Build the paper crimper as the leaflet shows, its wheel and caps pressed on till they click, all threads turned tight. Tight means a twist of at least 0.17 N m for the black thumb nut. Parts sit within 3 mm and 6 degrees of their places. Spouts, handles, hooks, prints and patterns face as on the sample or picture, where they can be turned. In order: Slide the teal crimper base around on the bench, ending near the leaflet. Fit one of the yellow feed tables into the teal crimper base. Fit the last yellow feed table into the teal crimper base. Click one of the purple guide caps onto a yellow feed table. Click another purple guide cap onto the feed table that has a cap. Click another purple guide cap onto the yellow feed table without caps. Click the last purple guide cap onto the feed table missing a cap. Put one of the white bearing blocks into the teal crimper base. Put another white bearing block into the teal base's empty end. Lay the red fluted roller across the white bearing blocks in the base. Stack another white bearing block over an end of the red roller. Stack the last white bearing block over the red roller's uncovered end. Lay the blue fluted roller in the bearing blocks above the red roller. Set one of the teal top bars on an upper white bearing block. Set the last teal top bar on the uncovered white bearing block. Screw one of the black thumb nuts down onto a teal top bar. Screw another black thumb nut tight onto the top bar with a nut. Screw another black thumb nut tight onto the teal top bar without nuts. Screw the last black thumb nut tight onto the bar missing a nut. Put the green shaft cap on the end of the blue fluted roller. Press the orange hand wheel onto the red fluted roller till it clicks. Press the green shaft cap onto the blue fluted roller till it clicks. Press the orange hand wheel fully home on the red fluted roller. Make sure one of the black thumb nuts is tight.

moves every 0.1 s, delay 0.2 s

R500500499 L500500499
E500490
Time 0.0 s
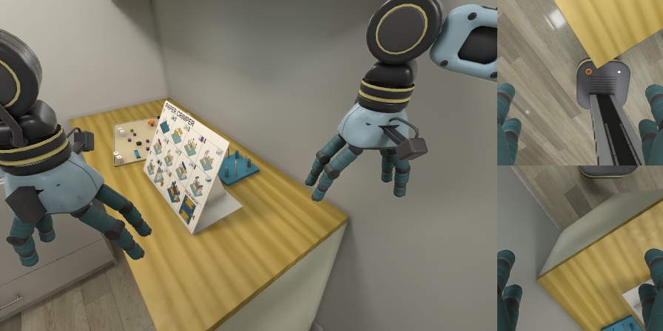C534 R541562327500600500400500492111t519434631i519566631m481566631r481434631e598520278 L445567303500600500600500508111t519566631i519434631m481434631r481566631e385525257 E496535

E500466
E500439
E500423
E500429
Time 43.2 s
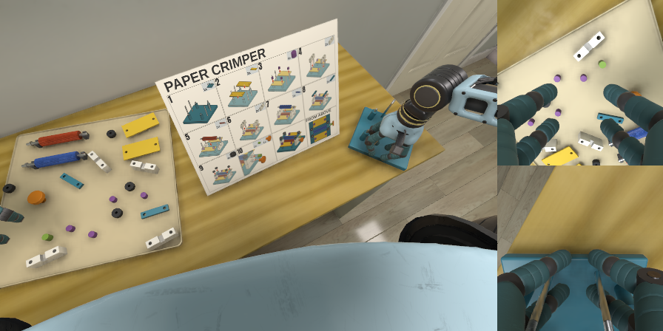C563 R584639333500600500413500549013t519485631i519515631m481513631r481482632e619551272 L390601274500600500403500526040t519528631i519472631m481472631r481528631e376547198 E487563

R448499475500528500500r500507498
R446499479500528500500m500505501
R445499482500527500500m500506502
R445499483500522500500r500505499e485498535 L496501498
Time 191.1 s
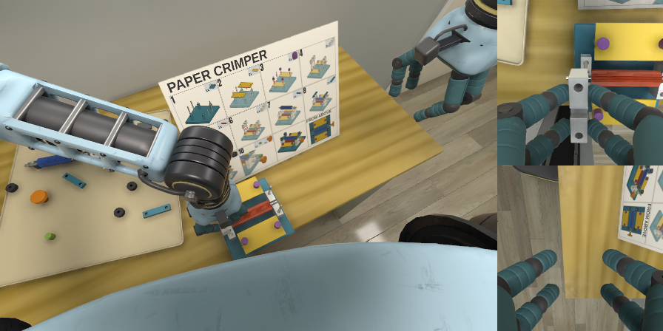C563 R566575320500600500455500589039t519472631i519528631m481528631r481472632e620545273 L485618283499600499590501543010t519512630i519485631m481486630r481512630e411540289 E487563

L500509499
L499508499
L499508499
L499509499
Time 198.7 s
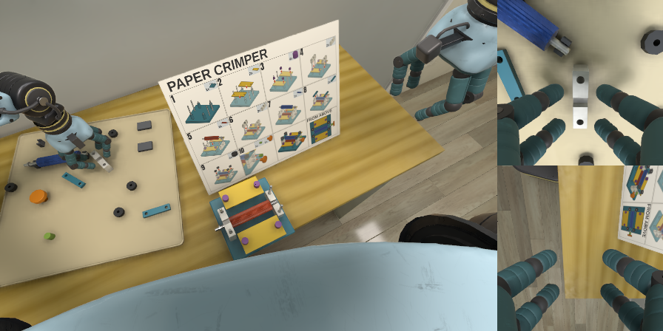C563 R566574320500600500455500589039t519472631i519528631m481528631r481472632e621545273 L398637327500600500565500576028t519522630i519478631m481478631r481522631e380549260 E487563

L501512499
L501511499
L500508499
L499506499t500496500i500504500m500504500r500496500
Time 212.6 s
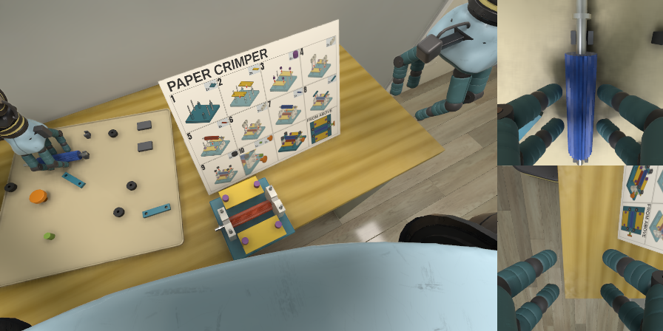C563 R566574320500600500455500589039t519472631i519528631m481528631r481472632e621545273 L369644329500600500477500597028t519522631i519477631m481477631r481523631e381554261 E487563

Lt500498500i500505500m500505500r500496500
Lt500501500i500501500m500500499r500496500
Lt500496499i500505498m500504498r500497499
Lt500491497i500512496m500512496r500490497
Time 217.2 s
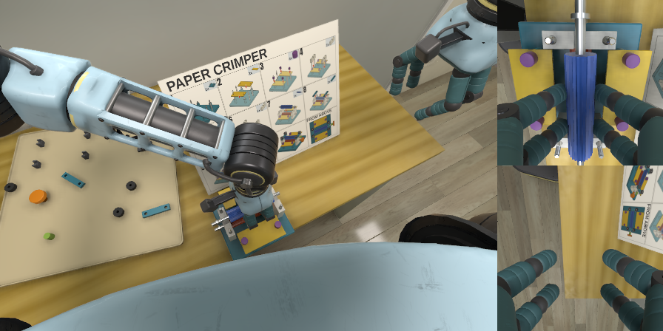C563 R566574320500600500455500589039t519472631i519528631m481528631r481472632e620545273 L499626290500600500456500590020t519518631i519482631m481483631r481519631e428542294 E487563

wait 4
L498499498
hold
hold
L499499499
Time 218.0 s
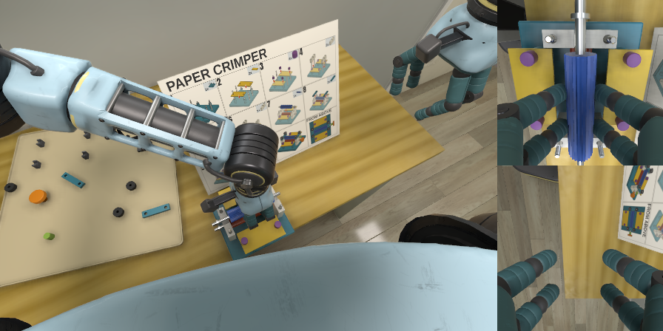C563 R566574320500600500455500589039t519472631i519528631m481528631r481472632e620545273 L499626290500600500456500590020t519518631i519482631m481483631r481519631e428542294 E487563

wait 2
L500502499
L500506499500501500500
L500510498
L500512498
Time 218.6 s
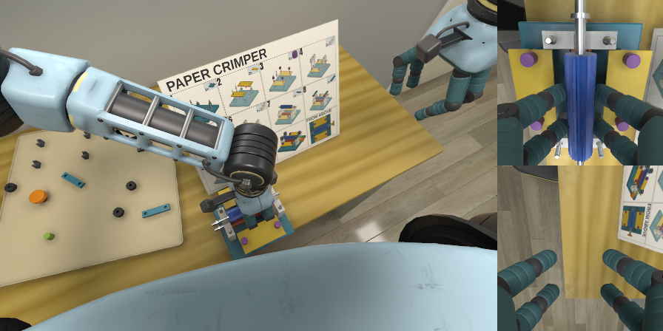C563 R566574320500600500455500589039t519472631i519528631m481528631r481472632e620545273 L499626290500600500456500590020t519518631i519482631m481483631r481519631e428542294 E487563

L500512498
L500511499
L499508499
L499506499
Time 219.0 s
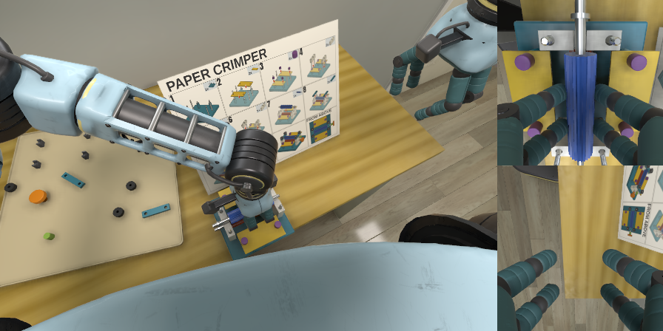C563 R566574320500600500455500589039t519472631i519528631m481528631r481472632e620545273 L499629290500600500457500590020t519518631i519482631m481483631r481519631e429544294 E487563

hold
hold
hold
hold
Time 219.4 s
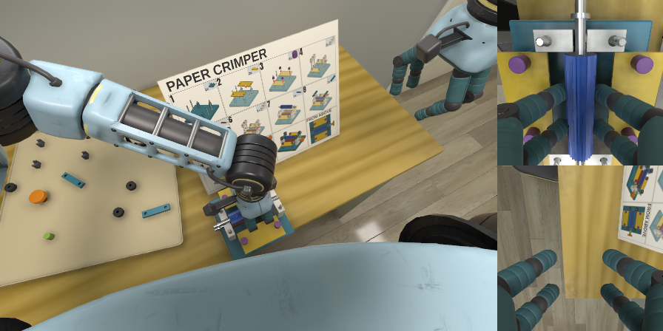C563 R566574320500600500455500589039t519472631i519528631m481528631r481472632e620545273 L499632290500600500457500590020t519518631i519482631m481483631r481519631e429546294 E487563

Lt500494498i500510497m500510497r500490497
Lt500501500i500501500m500501500r500501500
Lt500502500i500498500m500498500r500502500
Lt500504500i500496500m500496500r500504500
hold
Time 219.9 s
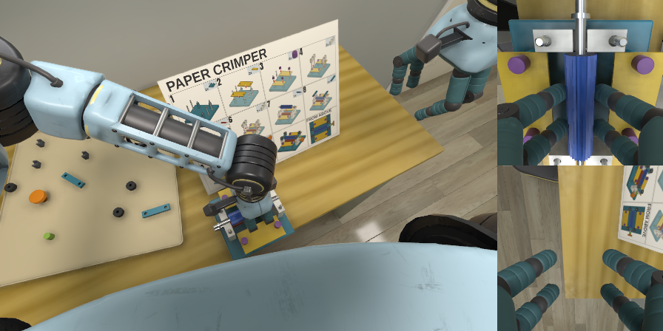C563 R566574320500600500455500589039t519472631i519528631m481528631r481472632e620545273 L499632290500600500457500590022t519520631i519481631m481482631r481520631e430546294 E487563

hold
L499500499i500498500m500498500
hold
L499495499e500493500
L499487499e499490499
L499477499
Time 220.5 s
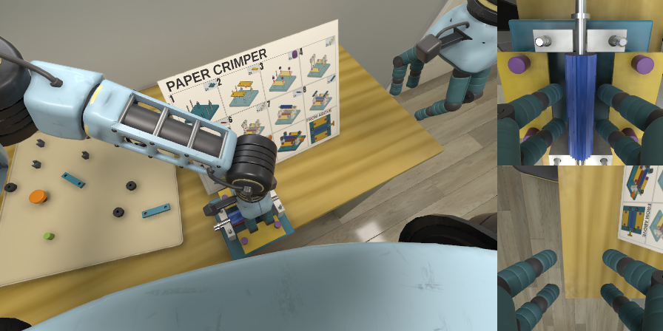C563 R566574320500600500455500589039t519472631i519528631m481528631r481472632e620545273 L499632290500600500457500590029t519523631i519477631m481477631r481523631e429546294 E487563

L499467499
L499468499t500501500
L499477498
hold
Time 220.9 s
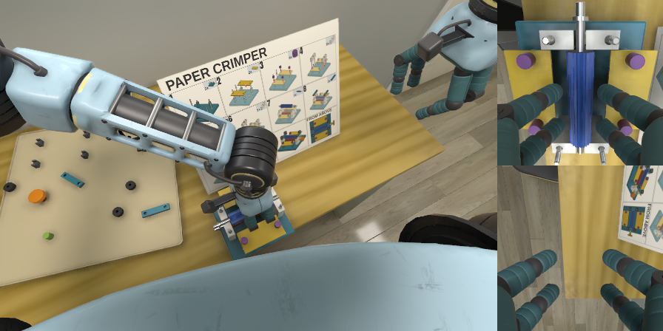C563 R566573320500600500455500589039t519472631i519528631m481528631r481472632e620545273 L499626290501600500457500590030t519523631i519477631m481477631r481523631e428541294 E487563

hold
hold
hold
Lm500499500
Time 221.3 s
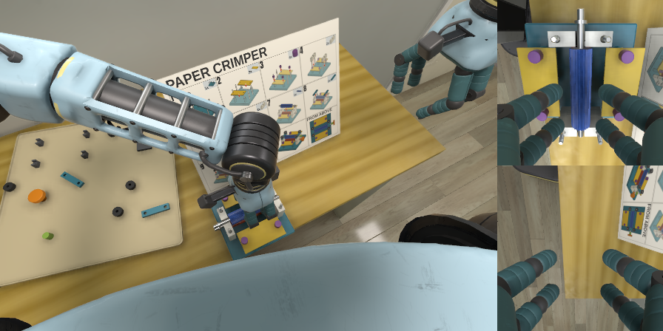C563 R566573320500600500455500589039t519472631i519528631m481528631r481472632e620545274 L499620290500600500457500590031t519524631i519477631m481477631r481523631e427538293 E487563

Lt500506502i500494502m500493502r500506502
Lt500520503i500480503m500480503r500520503
Lt500533502i500466502m500466502r500534502
Lt500533498i500464498m500464498r500536498
Lt500524497i500474497r500526497
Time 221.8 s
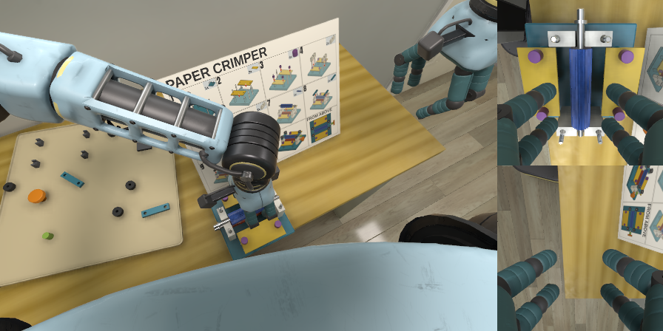C563 R566573320500600500455500589039t519472631i519528631m481528631r481472632e620545273 L499620290500600500457500590054t519536634i519466634m481466634r481534633e427538293 E487563

hold
Li500494498m500494498
hold
L499497499t500494500i500505500m500505500r500495500
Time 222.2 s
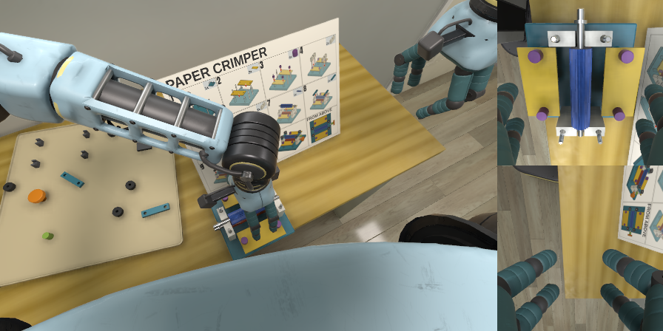C563 R566573320500600500455500589039t519472631i519528631m481528631r481472632e620545273 L499620290500600500457500590111t519566631i519436632m481436632r481564632e427538293 E487563

L495485500500501500500t500488500i500511500m500512500r500489500
L488474500i500511500r500489500
L470479501500502500500t500490499i500510499m500510499r500490499
L453493501500503500500t500489499i500510499m500510499r500490499
L440512502500503500500t500489497i500511499m500511497r500489498
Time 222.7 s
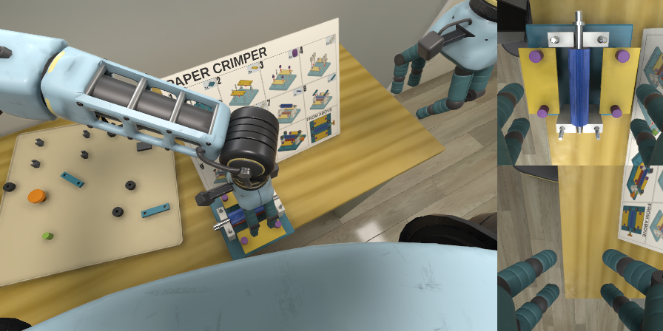C563 R566573320500600500455500589039t519472631i519528631m481528631r481472632e620545273 L499618290500600500457500590100t519558632i519442632m481442632r481558632e426537293 E487563

L435525503500503500500t500488489i500511492m500512490r500488491
L434532503500503501500t500482482i500513486m500516484r500485485e448509476
L435535502500503501500t500485484i500516483m500516484r500485483e453509474
L436536502500503501500t500489489i500513486m500512487r500488486
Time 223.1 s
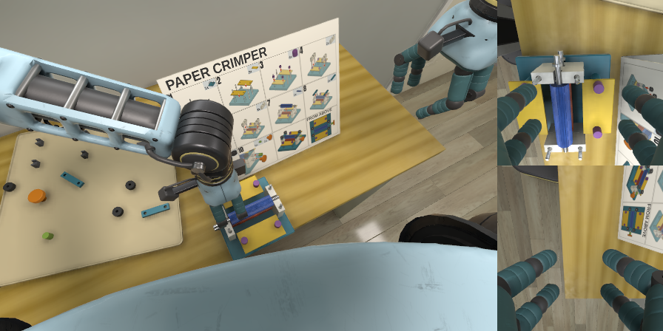C563 R566573320500600500455500589039t519472631i519528631m481528631r481472632e620545274 L483617291501600500460500592070t519542628i519456630m481457628r481544629e410536287 E487563

L436536502500503501500t500491494i500510489m500509491r500491490
L435536502500503501500t500496497i500509494m500508495r500491495
L436536502500503501500m500502498r500497498e459521461
L443532502500503501500t500498500i500503499m500503499r500497499e462527460
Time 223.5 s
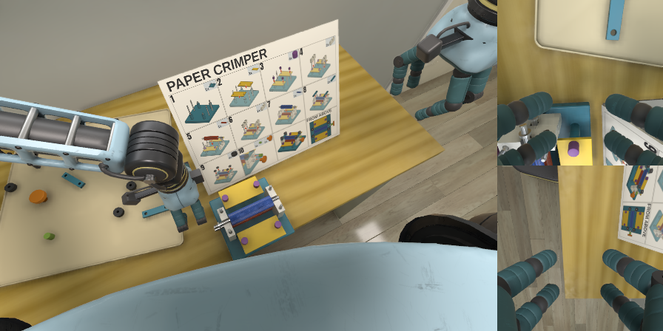C563 R566574320500600500455500589039t519472631i519528631m481528631r481472632e620545273 L463629293501600500463500593037t519525611i519472612m481473612r481527612e396540279 E487563

L452527501t500499500i500501499m500501499e470526463
L467518500t500497499i500504498m500505498r500495498
L480510500501501501500t500499499i500501499m500501499r500499499
Lt500499500i500501500m500501500r500499500
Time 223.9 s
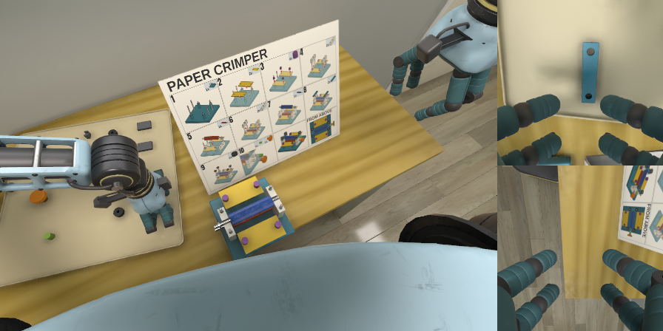C563 R566574320500600500455500589039t519472631i519528631m481528631r481472632e621545273 L445640294501600499466501594028t519522609i519477610m481477609r481523609e384547267 E487563

hold
hold
hold
hold
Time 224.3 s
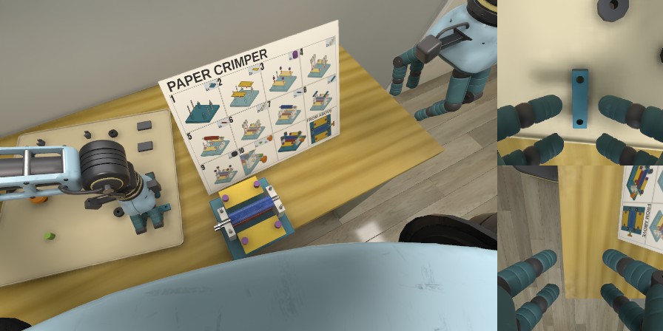C563 R566574320500600500455500589039t519472631i519528631m481528631r481472632e620545273 L440642294500600500467500594025t519521609i519479609m481479608r481521609e381549263 E487563

L500506499
L500513499
L500522499500499500500e503517503
L500526498e503521502
L500523499e501519500
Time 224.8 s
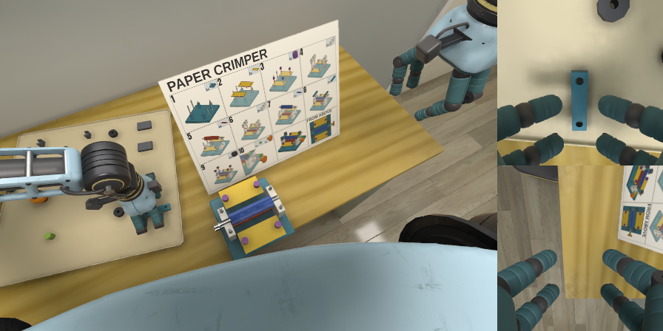C563 R566574320500600500455500589039t519472631i519528631m481528631r481472632e620545273 L440644294500600500467500594025t519521609i519479609m481479609r481521609e382550263 E487563

L500516498
hold
L500504499
hold
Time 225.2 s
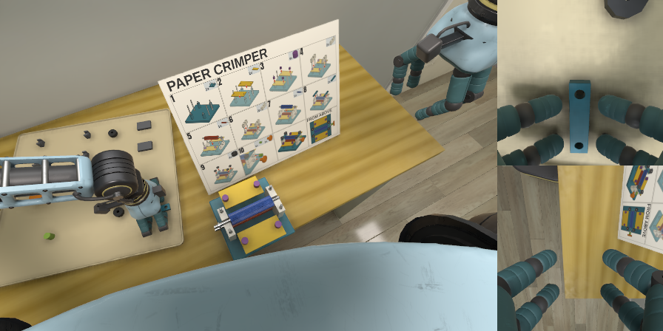C563 R566574320500600500455500589039t519472631i519528631m481528631r481472632e620545273 L440651294500600500466500594025t519521609i519479609m481479609r481521609e383556264 E487563

Lt500495500i500505500m500505500r500495500
hold
Lt500495500
Lt500495500i500504500m500504500r500495500
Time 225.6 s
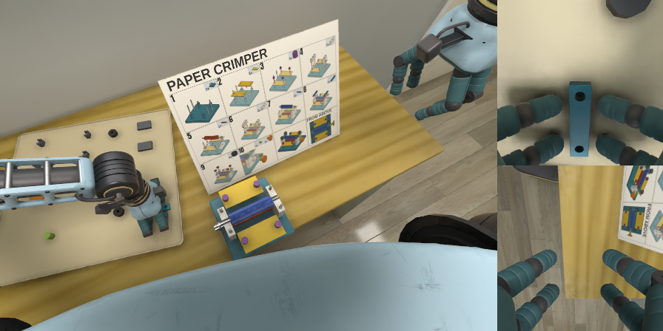C563 R566574320500600500455500589039t519472631i519528631m481528631r481472632e620545273 L440651294500600500466500594025t519521609i519479609m481479609r481521609e383556264 E487563

L499502498i500504501m500504501
Lt500496501i500504501m500504501r500496501
Lt500500501i500500501m500500501r500500501
Lt500499498i500502498m500502498r500498498
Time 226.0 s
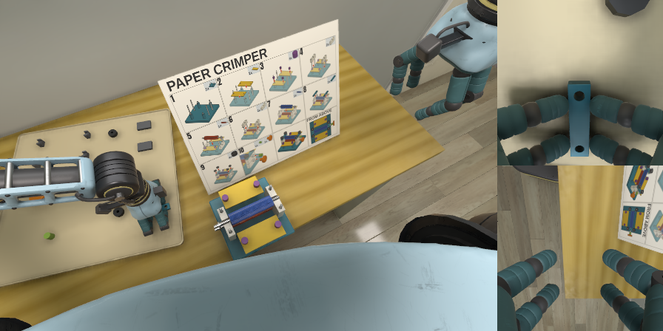C563 R566574320500600500455500589039t519472631i519528631m481528631r481472632e620545273 L440651294500600500466500594013t519514609i519484609m481485608r481515608e383556264 E487563

Lt500498498i500504497m500503497r500497497
hold
Li500503499
Li500503499
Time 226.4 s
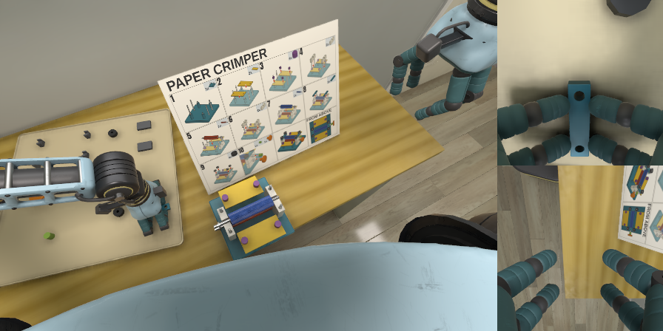C563 R566574321500600500455500589039t519472631i519528631m481528631r481472632e620545273 L440651294500600500466500594012t519514608i519485608m481485608r481514608e382556264 E487563

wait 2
L499498499
L499493498500501500500
L502483498500504500500
L507473496500509500500
L518466494500520500500
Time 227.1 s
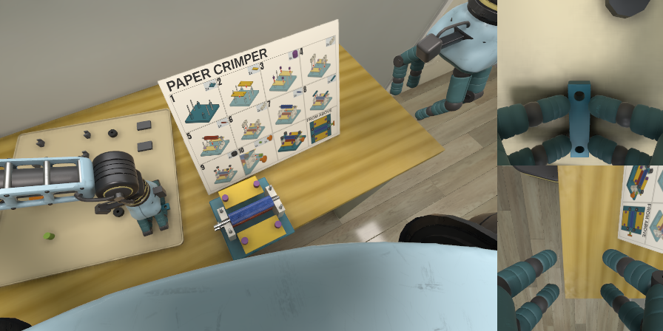C563 R566574320500600500455500589039t519472631i519528631m481528631r481472632e620545273 L440650294500600500467500594012t519513608i519485608m481486608r481514608e383556264 E487563

L528464491500531500500
L538466489500539500500e516481524
L543469487500543500500e521483529
L546471486499544500500e527484532
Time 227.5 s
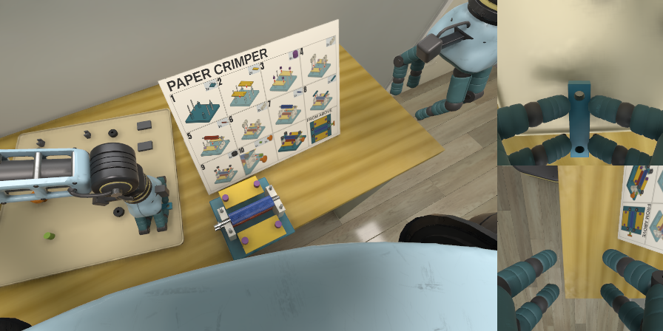C563 R566574320500600500455500589039t519472631i519528631m481528631r481472632e620545273 L446641293500600500488500599012t519513608i519485608m481486608r481514608e383552265 E487563

L547472485499545500500e529486532
L547473485499545500500e533487532
L548474484500545500500e538487532
L548475484500545499500e541486530
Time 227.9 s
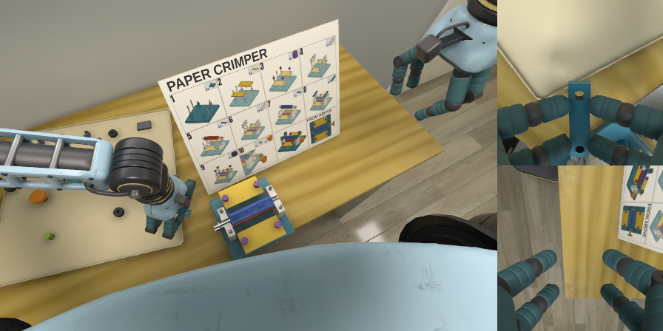C563 R566574320500600500455500589039t519472631i519528631m481528631r481472632e620545273 L458633289500600500528500596012t519513608i519485608m481486608r481514608e390547274 E487563

L548479484500545499500e543489528
L542489486499542499500
L534500489499537499500
L522506492500526499500
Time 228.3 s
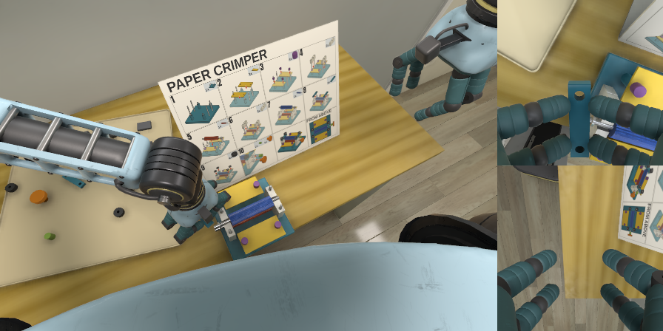C563 R566575320500600500455500589039t519472631i519528631m481528631r481472632e620545273 L475625284499600500574500567012t519513608i519485608m481486608r481514608e402543284 E487563

hold
L505503497
hold
hold
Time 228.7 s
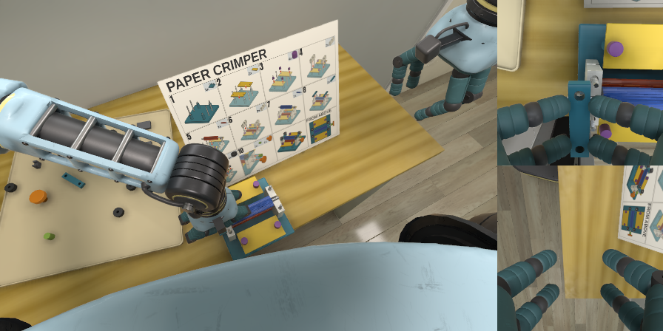C563 R566574320500600500455500589039t519472631i519528631m481528631r481472632e620545273 L482625282500600500590500544012t519513608i519485608m481486608r481514608e411544289 E487563

hold
L505502501500500500500
L510504503500501500500
L510507503
L507508502
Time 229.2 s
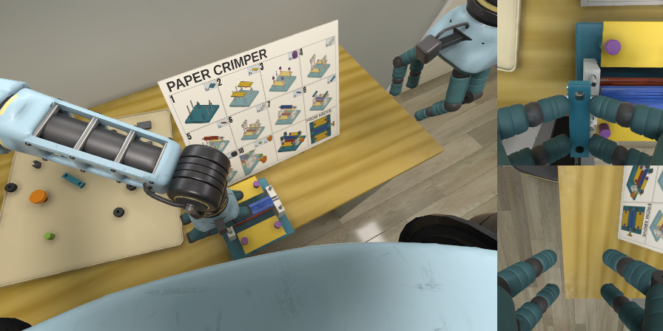C563 R566574320500600500455500589039t519472631i519528631m481528631r481472632e620545273 L483626282500600500590500544012t519513608i519485608m481486608r481514608e412544289 E487563

L502509500
L500508499i500504498m500502500r500498500
L499508499
L499508499
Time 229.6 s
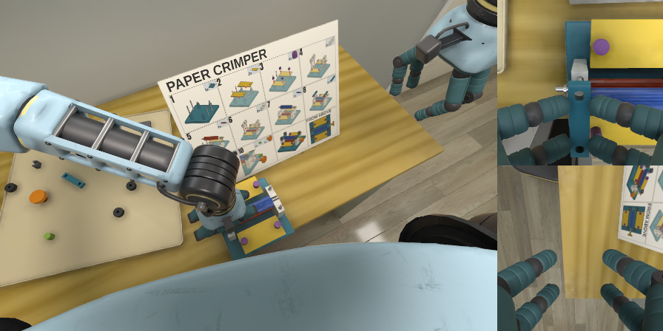C563 R566574320500600500455500589039t519472631i519528631m481528631r481472632e620545273 L486628283500600500590500543012t519513608i519485608m481486608r481514608e414546290 E487563

L499509499
L499510499
L500511498
L500512498
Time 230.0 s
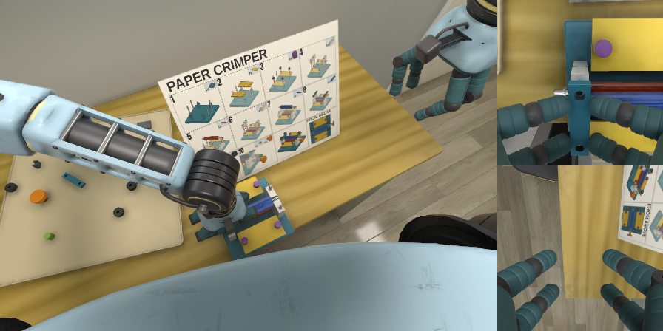C563 R566574320500600500455500589039t519472631i519528631m481528631r481472632e620545273 L486631283500600500590500543012t519514609i519486608m481485609r481514609e415547291 E487563

hold
L499505499
hold
hold
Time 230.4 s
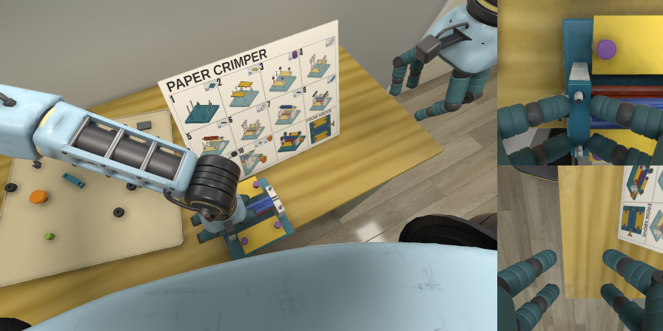C563 R566574320500600500455500589039t519472631i519528631m481528631r481472632e620545273 L486634283500600500590500543012t519514609i519486608m481485609r481514609e416550291 E487563

Li500502499
Lt500499500i500501500m500501500r500499500
Lt500501500i500499500m500499500r500501500
Lt500503500i500497500m500496500r500504500
Lt500504500i500496500m500496500r500504500
hold
Lt500502500r500502500
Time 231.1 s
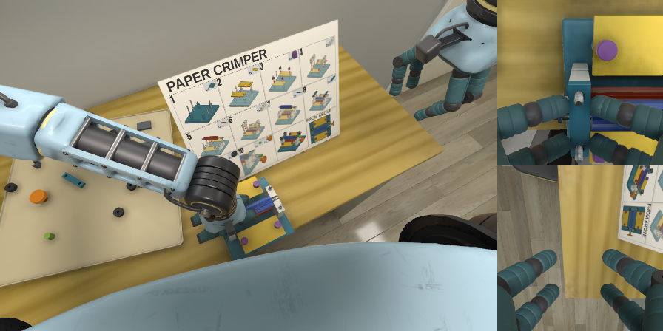C563 R566574320500600500455500589039t519472631i519528631m481528631r481472632e620545273 L486635283500600500590500543014t519515609i519484609m481484609r481515609e416550291 E487563

Lt500502500
L499498499t500501500
L497487500
L492477501500499501500t500502500i500498500m500498500r500502500
L475476506500496501500
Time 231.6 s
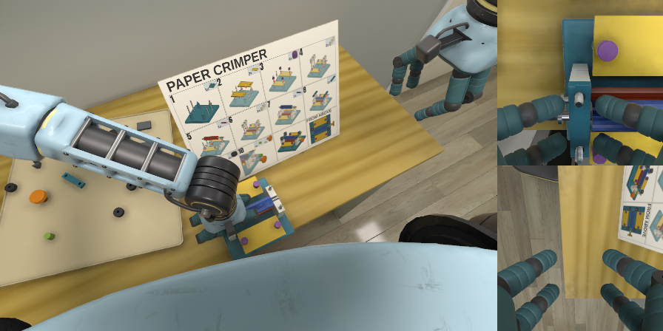C563 R566574320500600500455500589039t519472631i519528631m481528631r481472632e620545273 L486635283500600500590500543021t519519609i519481609m481481609r481519609e416550291 E487563

L456483511500492500500
L441493516500490500500
L433502519500488500500e442490462
L430508519500488500500
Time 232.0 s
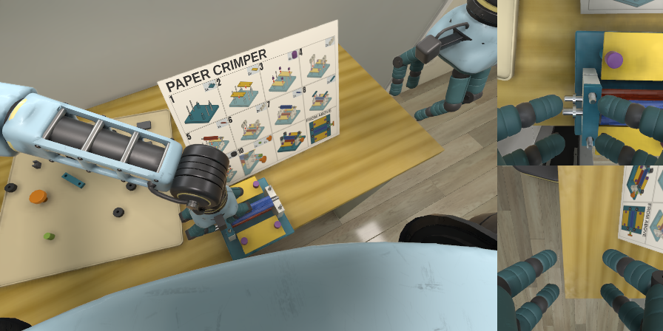C563 R566575320500600500455500589039t519472631i519528631m481528631r481472632e620545273 L480629285500600500589500546025t519521609i519479609m481480609r481520609e409545288 E487563

L430510520500487500500
L431511519500487501500
L430511519500487501500
L430511519500487501500
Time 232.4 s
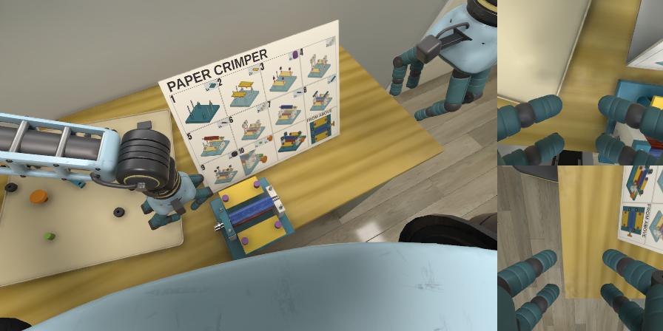C563 R566574320500600500455500589039t519472631i519528631m481528631r481472632e621545273 L460630291501600500582500557025t519521609i519479609m481479609r481521609e392543275 E487563

L429511520500488501500e471508455
L429511520500488501500e477511459
L429511519500488501500
L429511519500487501500
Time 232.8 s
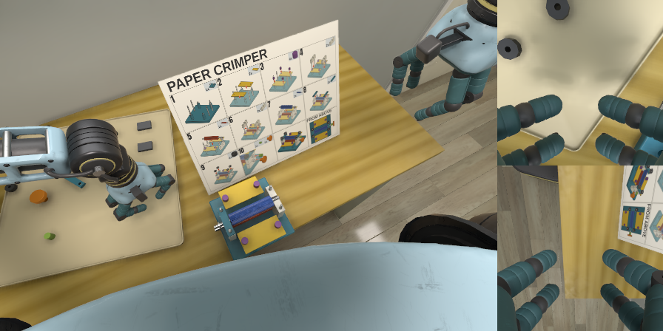C563 R566574320500600500455500589039t519472631i519528631m481528631r481472632e620545273 L438633298501600500574500567025t519521609i519479609m481479609r481521609e380545261 E487563

L429511519500487501500
L430511520500487501500
L430511520501487501500
L430511520501487501500
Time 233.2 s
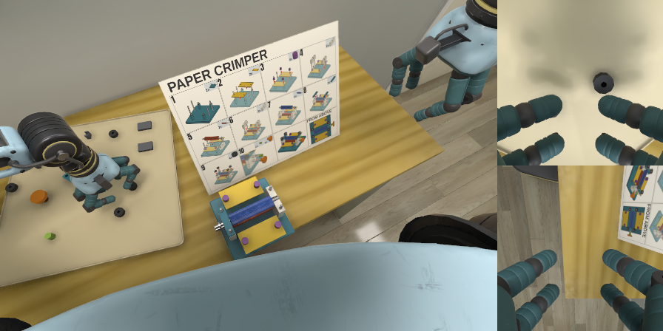C563 R566575320500600500455500589039t519472631i519528631m481528631r481472632e621545273 L417637304501600499564500577025t519521609i519479609m481479609r481521609e375548250 E487563

L431511520501488501500
L439509518501489501500
L450507515501491501500
L466504510501494501500e502500508
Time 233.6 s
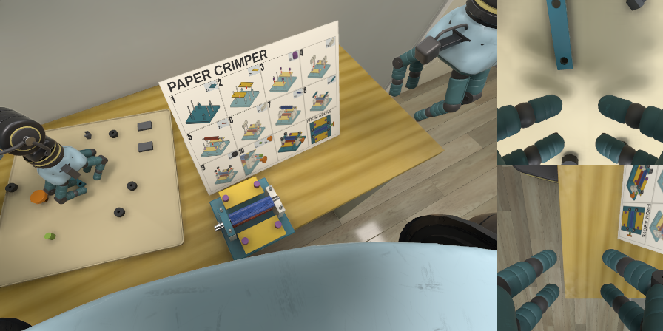C563 R566575320500600500455500589039t519472631i519528631m481528631r481472632e621545273 L395641310501600499553500585025t519521609i519479609m481479609r481521609e374550246 E487563

L481503505
L491501502
hold
L499499500500499500500
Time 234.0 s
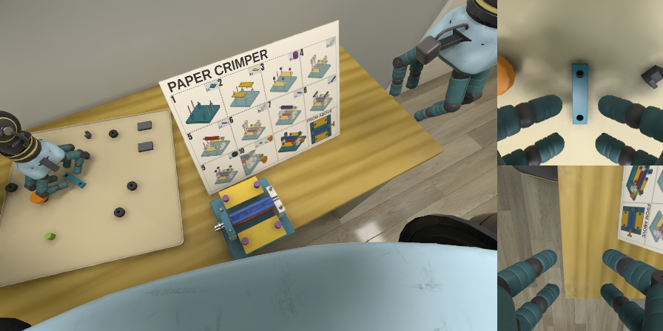C563 R566575320500600500455500589039t519472631i519528631m481528631r481472632e621545273 L382643314500600500546500589025t519521609i519479609m481479609r481521609e375550248 E487563

hold
hold
L501500499500500500500
hold
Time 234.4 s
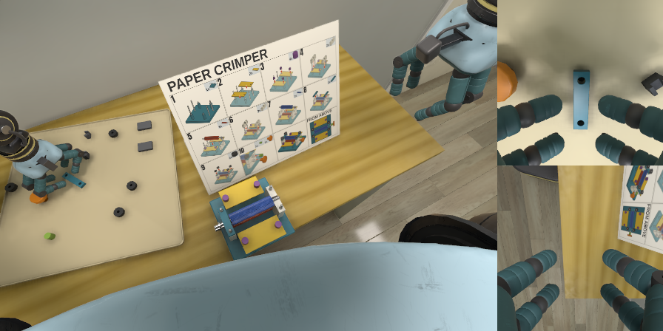C563 R566574320500600500455500589039t519472631i519528631m481528631r481472632e621545273 L381643314500600500546500589025t519521609i519479609m481479609r481521609e375550248 E487563

hold
hold
L502500499
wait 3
L500499499
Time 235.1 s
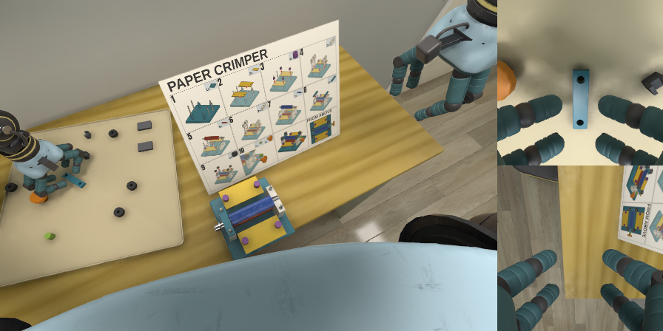C563 R566574320500600500455500589039t519472631i519528631m481528631r481472632e621545273 L382643314500600500546500589025t519521609i519479609m481479609r481521609e375550248 E487563

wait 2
L500505500
L499512500
L499521500
L499525500
L500522499
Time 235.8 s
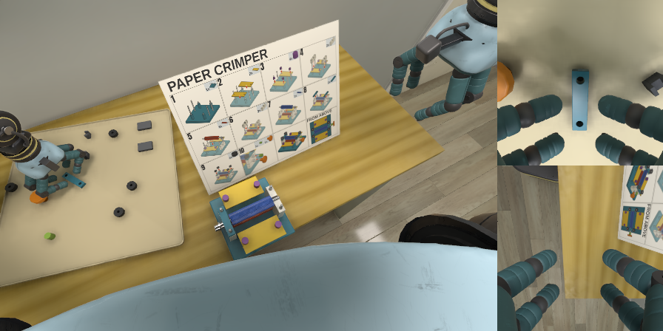C563 R566574320500600500455500589039t519472631i519528631m481528631r481472632e621545273 L381644315500600500545500589025t519521609i519479609m481479609r481521609e375550249 E487563

L500515499
hold
hold
hold
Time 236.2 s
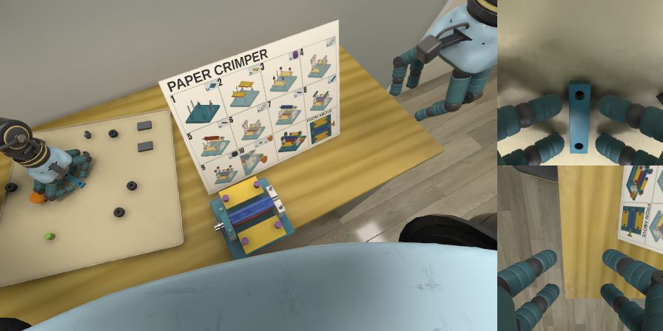C563 R566574320500600500455500589039t519472631i519528631m481528631r481472632e621545273 L381651315500600500546500589025t519521609i519479609m481479609r481521609e376553251 E487563

Lt500495500i500505500m500505500r500495500
hold
hold
Lt500495500i500505500m500505500r500495500
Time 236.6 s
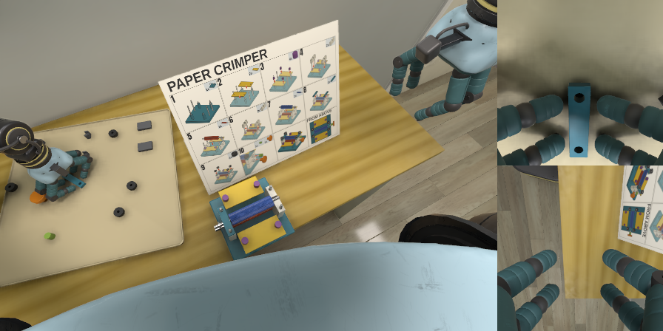C563 R566574320500600500455500589039t519472631i519528631m481528631r481472632e620545273 L381651315500600500546500589021t519518609i519481609m481481609r481519609e376553252 E487563

Li500505500m500505500r500495500
Lt500495500
Lt500500499i500501499m500501499r500499499
Lt500499498i500504497m500503497r500497497
hold
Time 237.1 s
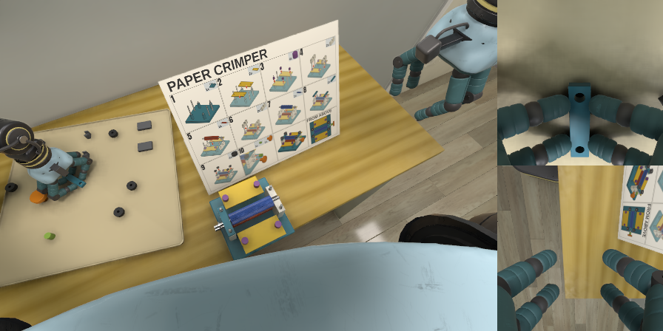C563 R566574320500600500455500589039t519472631i519528631m481528631r481472632e620545273 L381651315500600500546500589012t519514609i519485609m481486609r481514609e376553252 E487563

Li500503498
hold
hold
L501497499
